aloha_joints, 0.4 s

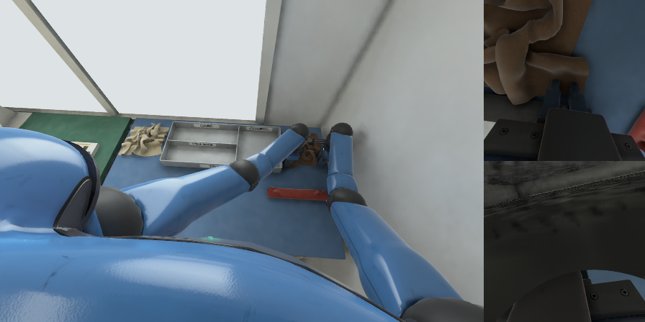R joints 0 38 51 0 -88 78, 650 -216 15, 1 0 -100, -98 -22 -1, 15. L joints -28 43 41 0 -84 -49, 598 -60 14, 0 -1 -100, -98 -22 0, 17. Torso joints 701. Base. Camera 93 20 792, 49 15 -86, 29 -96 0
[-0.488, 0.753, 0.714, 0.004, -1.462, -0.863, 0.18, 0.000, 0.660, 0.887, -0.004, -1.536, 1.354, 0.16, 0.701, 0.000, 0.000, 0.000]

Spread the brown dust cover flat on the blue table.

[-0.479, 0.783, 0.644, 0.005, -1.422, -0.873, 0.07, 0.000, 0.700, 0.802, -0.001, -1.502, 1.355, 0.07, 0.701, 0.000, 0.000, 0.000]
